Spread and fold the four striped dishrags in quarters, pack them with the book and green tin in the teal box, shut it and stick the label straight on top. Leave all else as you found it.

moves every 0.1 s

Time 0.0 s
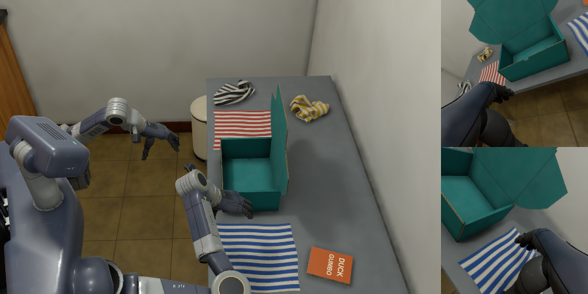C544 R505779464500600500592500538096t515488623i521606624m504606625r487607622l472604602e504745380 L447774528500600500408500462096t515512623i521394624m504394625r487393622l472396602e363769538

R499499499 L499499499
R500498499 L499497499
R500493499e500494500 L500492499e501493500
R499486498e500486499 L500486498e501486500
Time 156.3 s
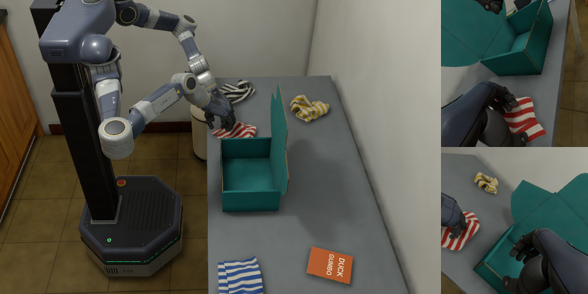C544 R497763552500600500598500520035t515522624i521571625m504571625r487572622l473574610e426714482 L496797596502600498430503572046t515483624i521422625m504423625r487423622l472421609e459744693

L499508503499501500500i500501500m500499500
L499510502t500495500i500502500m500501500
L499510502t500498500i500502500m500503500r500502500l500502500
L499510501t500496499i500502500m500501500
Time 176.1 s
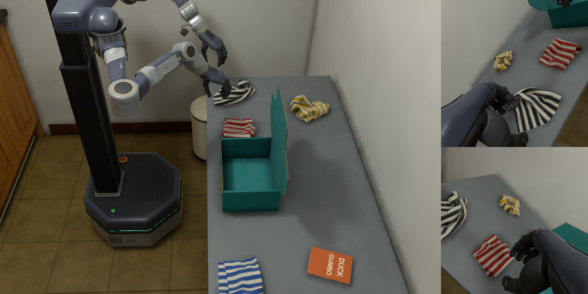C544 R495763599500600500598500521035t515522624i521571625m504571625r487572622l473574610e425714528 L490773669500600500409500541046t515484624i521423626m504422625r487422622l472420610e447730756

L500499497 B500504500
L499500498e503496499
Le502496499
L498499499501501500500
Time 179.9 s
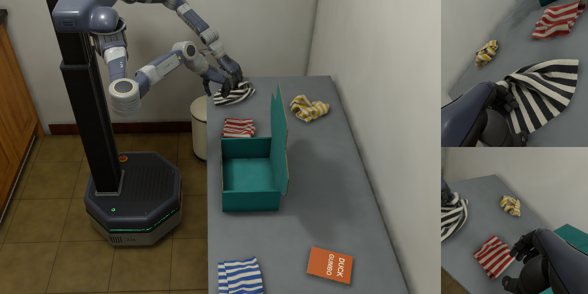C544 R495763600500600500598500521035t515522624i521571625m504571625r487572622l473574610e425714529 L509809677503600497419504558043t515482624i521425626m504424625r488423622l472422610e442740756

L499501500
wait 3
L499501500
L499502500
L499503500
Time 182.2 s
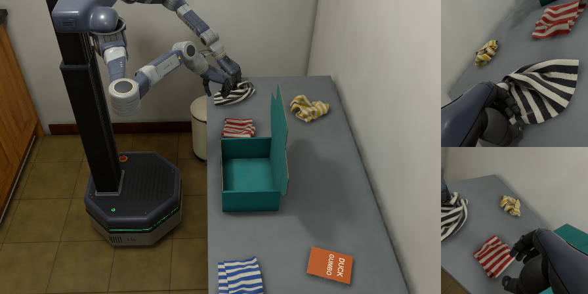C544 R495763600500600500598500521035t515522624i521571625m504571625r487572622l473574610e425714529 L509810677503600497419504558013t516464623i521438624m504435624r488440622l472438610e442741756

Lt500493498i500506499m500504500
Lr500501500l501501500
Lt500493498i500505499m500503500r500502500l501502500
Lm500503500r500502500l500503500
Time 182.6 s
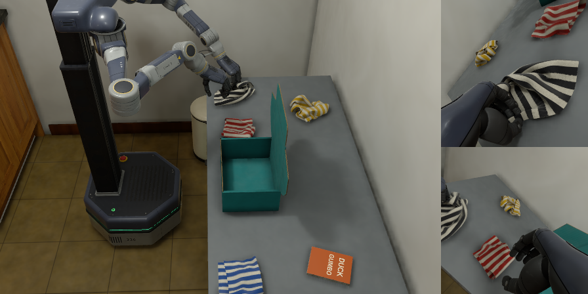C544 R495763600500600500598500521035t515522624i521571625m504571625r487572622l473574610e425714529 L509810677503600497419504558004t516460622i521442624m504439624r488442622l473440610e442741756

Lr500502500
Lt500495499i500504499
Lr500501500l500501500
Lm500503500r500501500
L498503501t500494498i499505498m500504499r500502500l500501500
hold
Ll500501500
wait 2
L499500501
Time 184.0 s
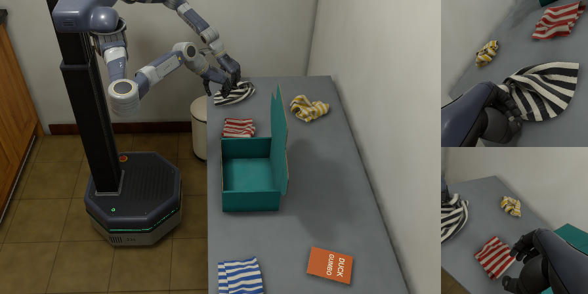C544 R495763600499600502598501521035t515522624i521571625m504572625r487572622l473574610e424714528 L509807677502600498419503558000t516458622i520444624m504442624r488445622l472443610e442740756

R499499501504501500500t500499500i500501500l500501500 L499483499500498500500m501501500l500501500
R500500502504500500500 L500480499t500494498r500501500
R500500502504500501500i500501500m500501500r500501500l500502500 L500479499501498500500m500502500
R500500502505501501500t500499500 L500477499501498500500e506488502
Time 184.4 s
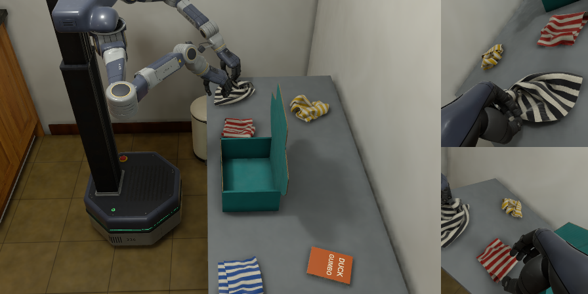C544 R495763601498600509598500521036t515521624i521572625m504573625r487573622l473575610e422717528 L509799676502600499417503556000t516458622i520444624m504443624r488446622l472444610e443737757

R501500502506501501500t500498500i500502500m500502500r500502500l500502500 L499475499500498500500r500501500l500501500e506486502
R500500503507501501500 L500474499500497500500t501493498i500506499
R500499504507501501500t500498500i500502500m500502500r500502500l500502500 L500474499500496499500
R501500504508501502500 L500474499499495499500i500506498m500502500r500501500
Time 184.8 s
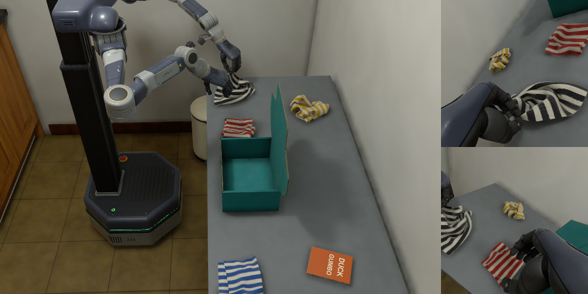C544 R496763603497598519598500519040t515519624i521575625m504575625r487575622l473577610e420720528 L509788676503600499415503552000t516459622i521444625m504443624r488447622l472445610e445732758

R502500505508502502500t500498500i500502500m500502500r500502500l500502500 L501475500499495499500t500492497i500506498l501501500
R502500505508502501500 L501475499500495498500t500491497m500502500r500501500e505490501
R501501506508501501500t500497500i500502500m500502500r500502500l500502500 L501474499499494498500i500507498r500501500l500501500e506489499
R501501506508501501500 L501474499499493498500m500502499l500501500
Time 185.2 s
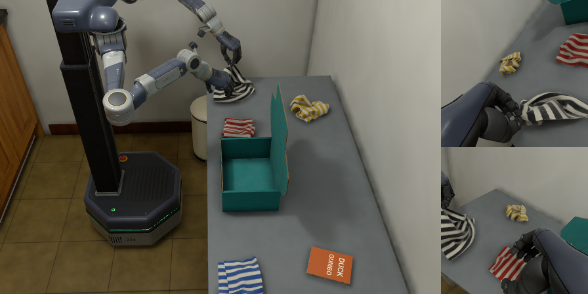C544 R497763605495595531599500517044t515517624i521577625m504577625r487577622l473579610e418724529 L510776675506600498410506544000t516458623i521444625m504444625r488448622l473446610e447728759

R501501507508502501500i500502500m500502500r500502500l500502499 L501475499499494498500m501503499r500501500l500501500
R501501507508502501500 L502475500499494497500t500491497r500501500
R502501507509501501500t501498500i500502500m500502500r500502500l500502500 L501474500499494497500
R502501507509501501500e499508502 L501474499499494498500i499508497l500501500e507488498
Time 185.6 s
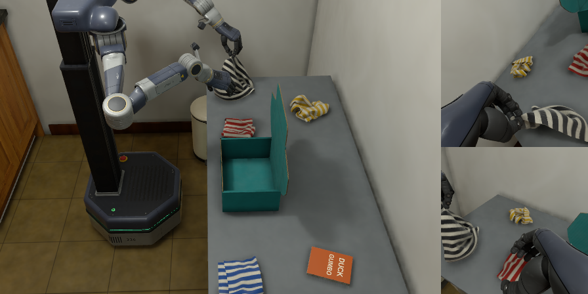C544 R498764609494590543599500515048t515515624i521579625m504579625r487579622l473581609e417730530 L511765675510599497407510535000t516458623i522444625m504445625r488449622l473447610e449725758

R502501507508502502500t500497500i500502500m500502500r500502500l500502500e500507502 L502475499499495498500t500490497r500501500e508486498
R501501506508502502500t500498500 L502475500499495498500
R501501507508501501500t500498500i500502500m500502500r500502500l500502500 L501474501500496498500
R502502507507502500500l500501500 L501474501500496497500i499509497m500503499l500501500
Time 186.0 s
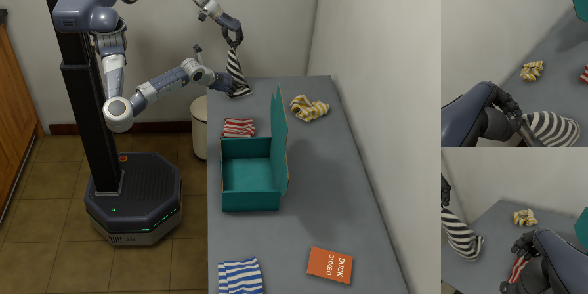C544 R499764612493584555599500512053t515513624i521581625m504581625r487581622l472584609e416734531 L513754675513599497405513528000t516458623i522444626m505445625r488450622l472447610e452719757

R502502507507502501500t500499500i500502500r500502500l500501500 L501475501499496497500
R502502507508502501500t500499500m500501500 L502475502499496498500e504487499
R501502508508502501500t500498500m500501500l500501500 L502475503500496498500t501490496m500504499r500501500e505484497
R501502508508502501500m500501500r500501500l500501500 L502475503500496498500e504486498
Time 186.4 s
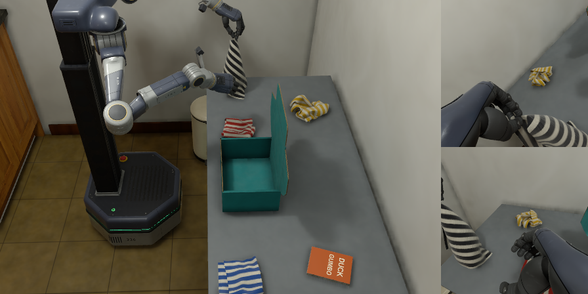C544 R500765616494576564600500509056t515512624i521582625m504582625r487583622l472585609e415739534 L514743676517599497404517522000t516458623i521444626m504445625r488450622l472448610e454714756

R502501508508502500500t500498500i500502500m500502500r500502500l500502500 L501475503499497498500i499510497e503487498
R502502508507502500500 L502475504499497497500
R502502508507502500500 L502475505500497497500t501489496l500501500
R502502508507502500500t500499500 L502476504500497498500
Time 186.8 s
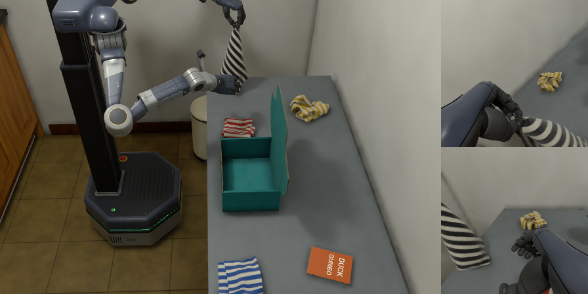C544 R502766619496568573600500506059t515510624i521584625m504584625r487584622l472587609e413745537 L516732677521598497404521517000t516459623i521445626m504446625r488451622l472449610e454708756

R501502507507502500500i500501500m500501500r500501500l500501500 L502478504500497498500r500501500
R501501506506501501500t500499500 L501481504500498498500
R501501505505501501500t500499500m500501500 L501483504500499498500e499490501
R500501505504502500500 L501485503500499498500
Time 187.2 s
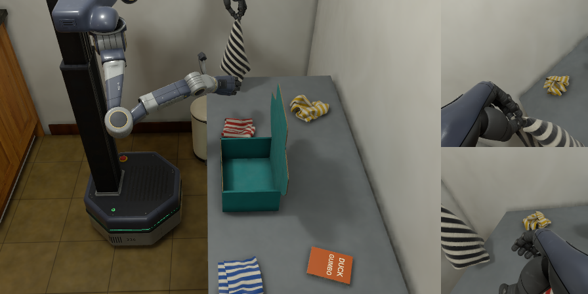C544 R503766622497561579600500504061t515509624i521585625m504585625r487585622l472588609e413749539 L517723679524597497404524514000t516459623i521445626m504446625r488452622l472449610e455704755

R500501505503502500500 L500487503500498499500
R500500504503501500500 L500491502
R500500502 L500493502
L500496501500500499500
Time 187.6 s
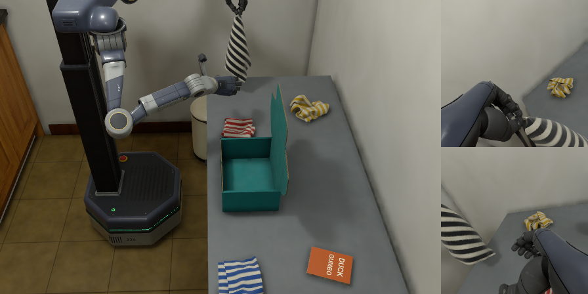C544 R504767624498558582600500502061t515509625i521585625m504585625r487585622l472588609e412751541 L517719680524597498404524512000t516459623i521445626m504446625r488452622l472449610e455701755

R499500501
hold
hold
hold
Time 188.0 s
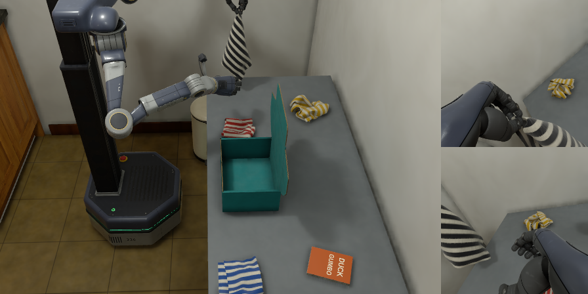C544 R504767624498558582600500502061t515509625i521585625m504585625r487585622l472588609e412751541 L518719680525597498404525512000t516459623i521445626m504446625r488452622l472449610e455701755

hold
hold
hold
hold
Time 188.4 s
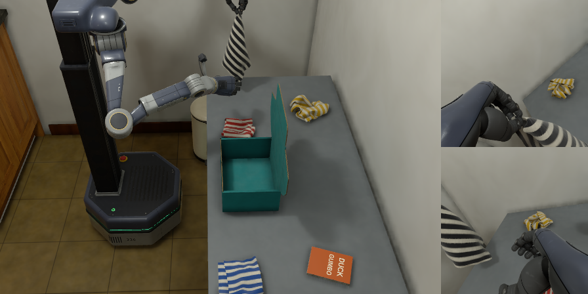C544 R504767624498558582600500502061t515509625i521585625m504585625r487585622l472588609e412751541 L518719680525597498404525512000t516459623i521445626m504446625r488452622l472449610e455701755

hold
hold
hold
hold
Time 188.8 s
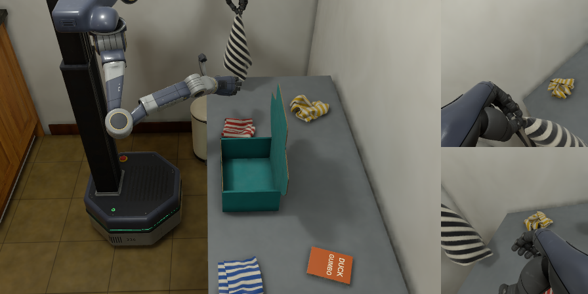C544 R504767624498558582600500502061t515509624i521585625m504585625r487585622l472588609e412751541 L518719680525597498404525512000t516459623i521445626m504446625r488452622l472449610e455701755

hold
hold
hold
hold
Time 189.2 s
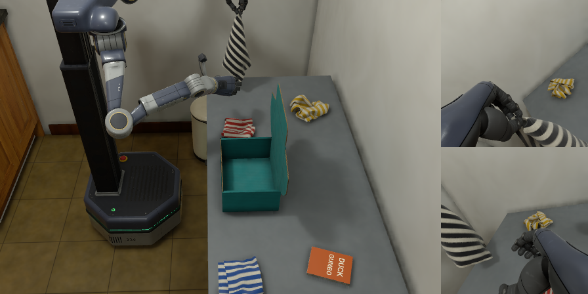C544 R504767624498558582600500502061t515509625i521585625m504585625r487585622l472588609e412751541 L518719680525597498404525512000t516459623i521445626m504446625r488452622l472449610e455701755

hold
hold
hold
hold
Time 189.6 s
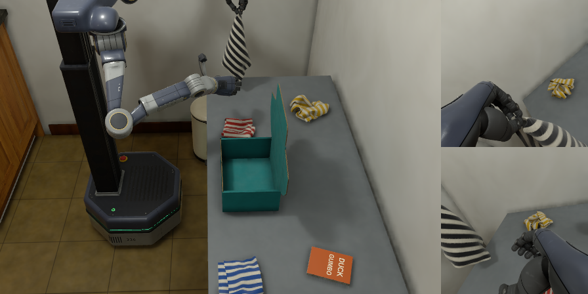C544 R504767624498558582600500502061t515509625i521585625m504585625r487585622l472588609e412751541 L518719680525597498404525512000t516459623i521445626m504446625r488452622l472449610e455701755

hold
hold
hold
hold
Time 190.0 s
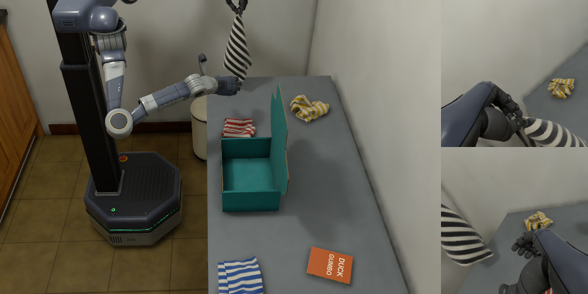C544 R504767624498558582600500502061t515509624i521585625m504585625r487585622l472588609e412751541 L518719680525597498404525512000t516459623i521445626m504446625r488452622l472449610e455701755

hold
hold
hold
hold
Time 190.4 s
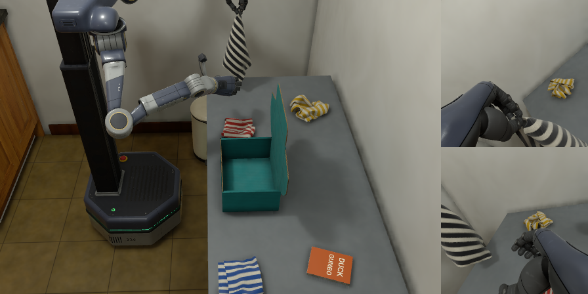C544 R504767624498558582600500502061t515509624i521585625m504585625r487585622l472588609e412751541 L518719680525597498404525512000t516459623i521445626m504446625r488452622l472449610e455701755

hold
hold
hold
hold
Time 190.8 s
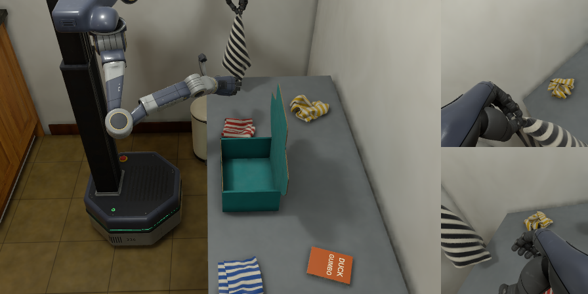C544 R504767624498558582600500502061t515509625i521585625m504585625r487585622l472588609e412751541 L518719680525597498404525512000t516459623i521445626m504446625r488452622l472449610e455701755

hold
hold
hold
hold
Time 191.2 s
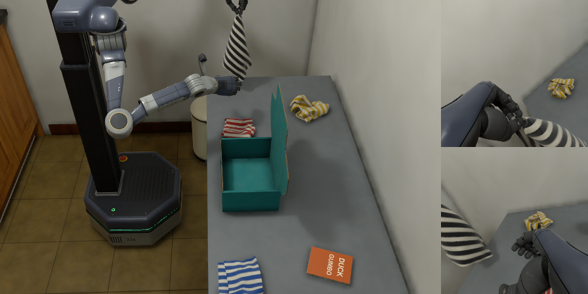C544 R504767624498558582600500502061t515509625i521585625m504585625r487585622l472588609e412751541 L518719680525597498404525512000t516459623i521445626m504446625r488452622l472449610e455701755

hold
R498499500501501500500 L500499500500499500500
R498499501501502500500 L501499499
R498499502502503500500e497500500 L502498498500498500500
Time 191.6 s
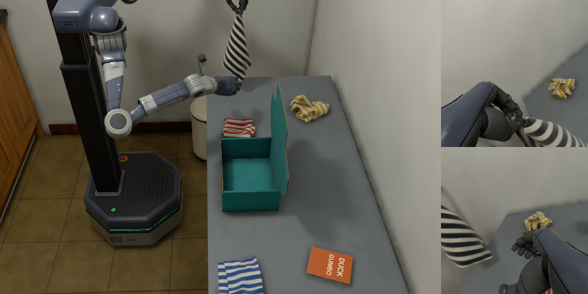C544 R503767624499557582600500501061t515509624i521585625m504585625r487585622l472588609e411752541 L518719679525597498404525511000t516459623i521445626m504446625r488452622l472449610e455701754

R497499502502504500500 L504498497499497500500
R497500502502505499500 L505498496499497499500
R497500503503505499500 L506499495500496499500
R496499503503506500500 L507498495500495500500
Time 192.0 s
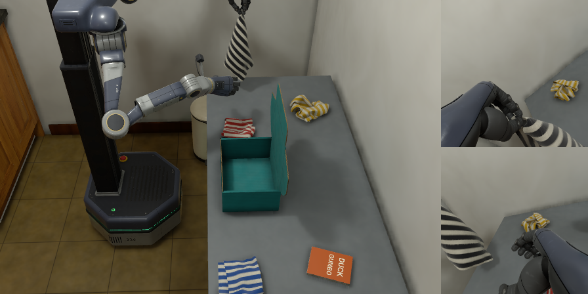C544 R503767625506554584600500494061t515509624i521585625m504585625r487585622l472588609e408754542 L521718678526597499404526506000t516459623i521445626m504446625r488452622l472449610e458700751

R496499504503507500500t500501500i500499500l500499500 L508498494500495500500
R497499505504508499500m500499500 L509498493500495499500
R497499505504508499500m501500500r500499500e489516514 L509498493500494499500
R497499505503508500500m500499500e489516516 L508498493500494500500
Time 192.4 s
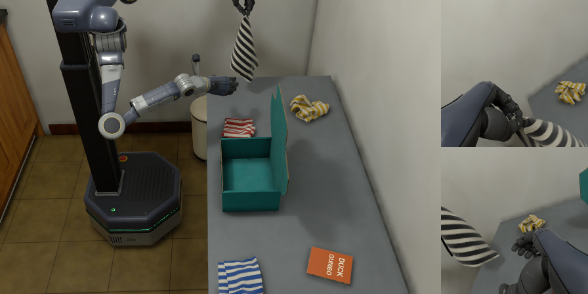C544 R502766627516549586598500482060t515509625i521584625m504585625r487585622l472587609e403760548 L525718675526597501403526498000t516459623i521445626m504446625r488452622l472449610e462698746

R497499505503508500500l500499500 L508498492500494500500
R497500505503508499500 L507498492500494500500
R497500505503508499500r500499500 L507498492500494500500
R497500506503508499500t500505500i500497500m500499500 L507498492500494499500e507492484
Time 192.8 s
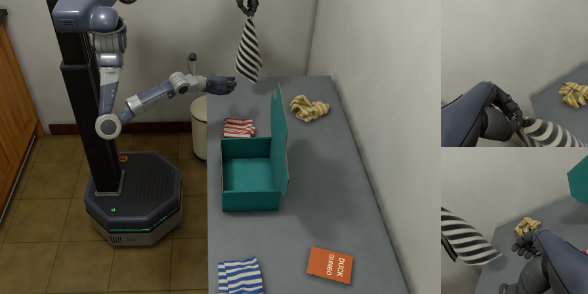C544 R502766629527545585595500470060t515509624i521584625m504584625r487584622l472586609e396768558 L529717671525597503404525489000t516459623i521445626m504446625r488452622l472449610e466696739

R497499506503507499500t501500500i500499500m501500500 L507498492500494499500
R497499506503507499500t500505500i500497500m500498500e490511522 L507498492500494500500
R498499506503508499500t500499500i499500500m500499500r500499500l500499500e491509520 L506498491500494500500
R499499506503508499500e492507517 L506498491500494499500
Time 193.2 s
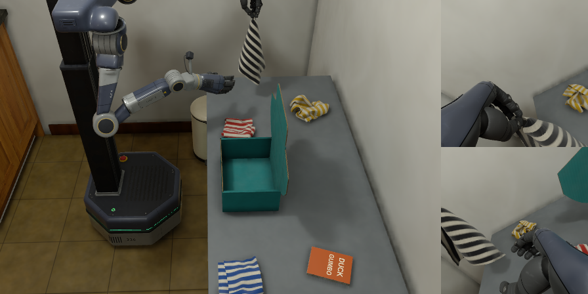C544 R502766632538540583591500458054t515513625i521581625m504583625r487584622l472585609e391774569 L533716667525597506405526480000t516459623i521445626m504446625r488452622l472449610e468693731

R499499506503508498500t500499500i500501500e495505513 L506498491499494499500
R499499507502508498500e498503507 L506499491500494500500
R499499507502508499500t500501500i500499500r500499500e501501504 L505499491500494500500
R500499507503508499500i500499500m500499500e503502504 L505498490500494500500
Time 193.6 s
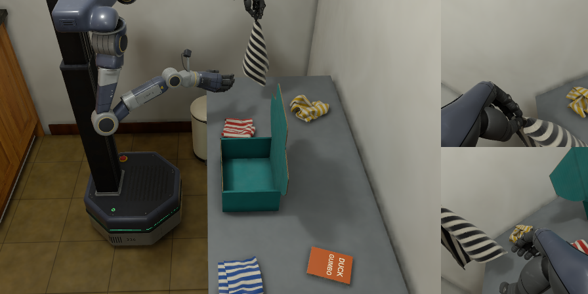C544 R502765634549536580585500447056t515512625i521582625m504583625r487583622l472585609e390775573 L536716663525597507408526471000t516459623i521445626m504446625r488452622l472449610e471692723

R500499507503508498500l500499500e503503505 L505498490500493500500
R501500508502508498500e504504508 L505498489500493500500
R501499508502509498500r500499500e505504510 L505498489500494499500
R501499508502508498500m500499500e505504512 L504499490500494499500
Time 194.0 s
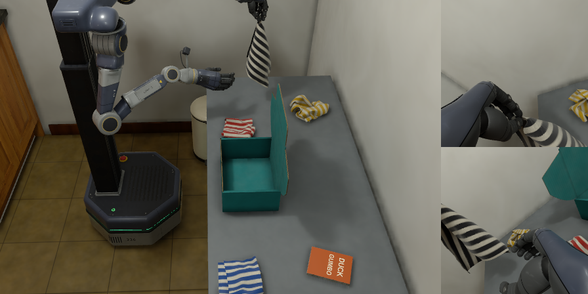C544 R504765637560531574578500437054t515512625i521581625m504582625r487582622l472584609e391776575 L539716658524597510411526462000t516459623i521445626m504446625r488452622l472449610e472691714

R502499508502508498500e504505514 L504499490500494500500
R502499507502507498500t500505500i500497500m500499500e505504513 L504498491500494500500
R502499506502506499500t500501500i500499500e505504511 L502498492500494500500
R501499506501505499500e506503510 L501499493500495500500
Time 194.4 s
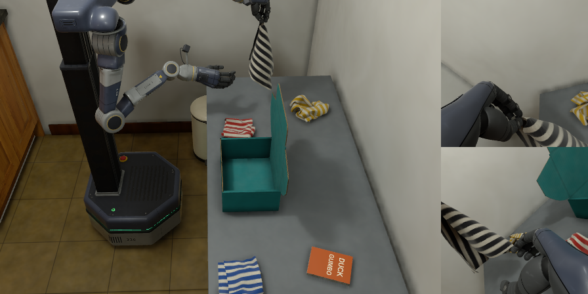C544 R505765640568527568570501429050t515515625i521580625m504581625r487582622l472584609e393778580 L541715654522597512415526453000t515459623i521445626m504446625r488452622l472449610e473690705

R501499505501505499500l500499500e505502508 L501499494500497499500
R500500504501504499500e504502506 L501499496500498499500
R500500503e503502504 L500499497500498500500
R500499502500501499500
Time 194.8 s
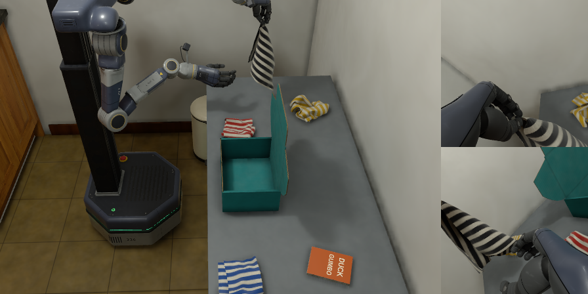C544 R506765642572526564566500425052t515514625i521580625m504581625r487581622l472583609e395779583 L541715652522597513417526450000t515459623i521445626m504446625r488452622l472449610e473690700

R499499500
R498500500500500500500
hold
R499499501
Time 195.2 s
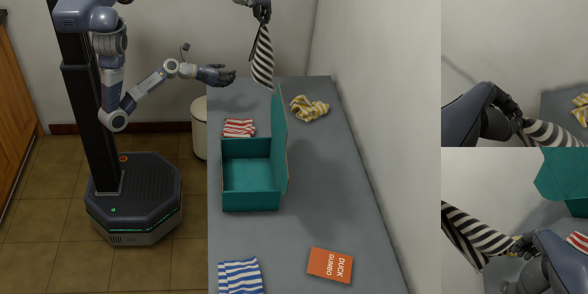C544 R506765642573525564566500425052t515514625i521580625m504581625r487581622l472583609e395779583 L541715652522597513418526450000t515459623i521445626m504446625r488452622l472449610e473690700

hold
hold
hold
hold
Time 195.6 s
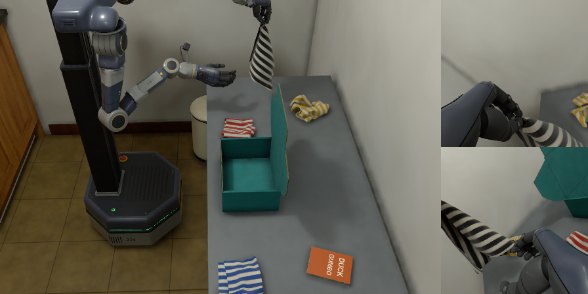C544 R506764642573525564566500425052t515514625i521580625m504581625r487581622l472583609e395779583 L541715652522597513418526450000t515459623i521445626m504446625r488452622l472449610e473690700

hold
hold
hold
hold
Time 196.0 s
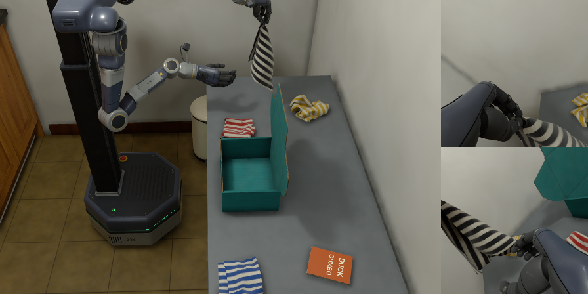C544 R506764642573525564566500425052t515514625i521580625m504581625r487581622l472583609e395779583 L541715652522597513418526450000t515459623i521445626m504446625r488452622l472449610e473690700

hold
hold
hold
hold
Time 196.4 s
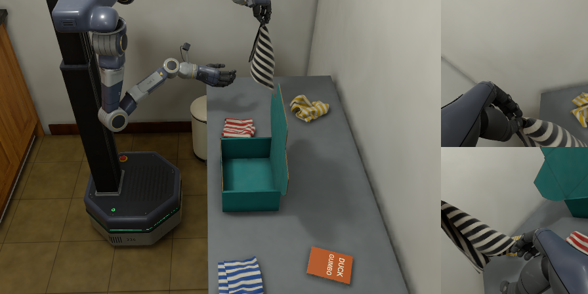C544 R506764642573525564566500425052t515514625i521580625m504581625r487581622l472583609e395779583 L541715652522597513418526450000t515459623i521445626m504446625r488452622l472449610e473690700

hold
hold
hold
hold
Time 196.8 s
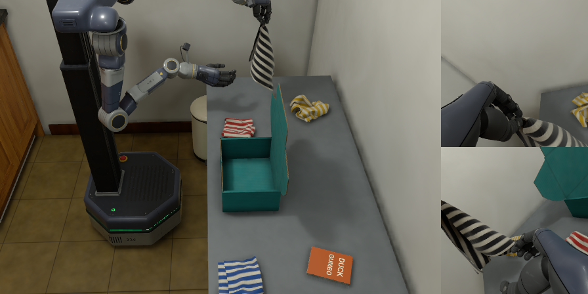C544 R506764642573525564566500425052t515514625i521580625m504581625r487581622l472583609e395779583 L541715652522597513418526450000t515459623i521445626m504446625r488452622l472449610e473690700

hold
hold
hold
hold
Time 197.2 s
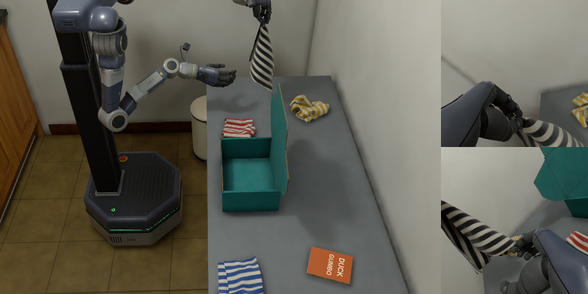C544 R506764642573525564566500425052t515514625i521580625m504581625r487581622l472583609e395779583 L541715652522597513418526450000t515459623i521445626m504446625r488452622l472449610e473690700

hold
hold
hold
hold
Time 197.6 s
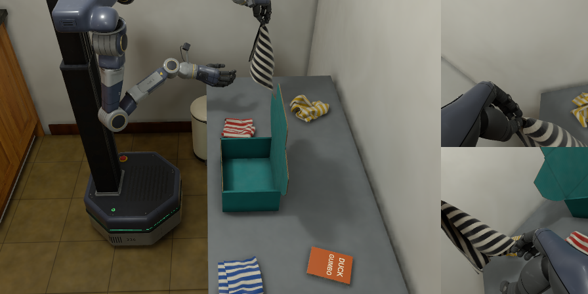C544 R506764642573525564566500425052t515514625i521580625m504581625r487581622l472583609e395779583 L541715652522597513418526450000t515459623i521445626m504446625r488452622l472449610e473690700

hold
hold
hold
hold
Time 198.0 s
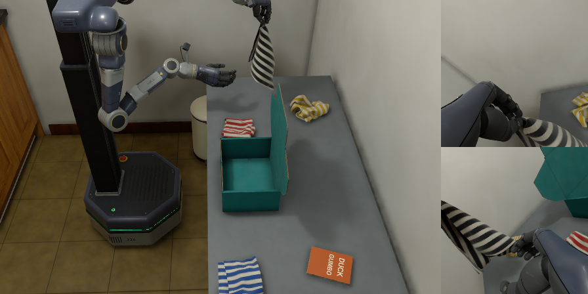C544 R506764642573525564566500425052t515514625i521580625m504581625r487581622l472583609e395779583 L541715652522597513418526450000t515459623i521445626m504446625r488452622l472449610e473690700

hold
hold
hold
hold
